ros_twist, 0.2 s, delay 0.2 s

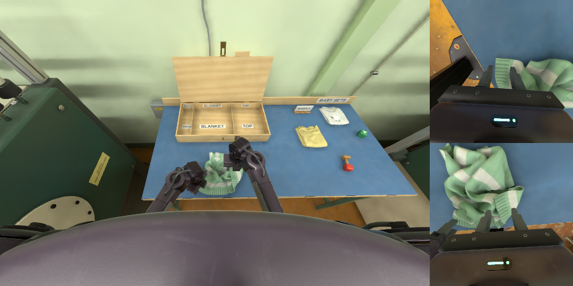R 405 -95 102, 0 0 -100, 0 -100 0, 44. L 334 82 37, 0 0 -100, 90 -45 0, 38. Base. Head 0 57. Camera 123 0 786, 54 0 -84, 0 -100 0

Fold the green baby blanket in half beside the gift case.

right_twist: {linear: {x: -0.005, y: 0.006, z: -0.070}, angular: {x: -0.01, y: 0.02, z: 0.00}}
right_gripper: {position: 0.034}
left_twist: {linear: {x: 0.005, y: 0.002, z: -0.016}, angular: {x: 0.00, y: 0.00, z: 0.00}}
left_gripper: {position: 0.038}
cmd_vel: {linear: {x: 0.000, y: 0.000}, angular: {z: 0.00}}
head: {pan: 0.00, tilt: 0.00}
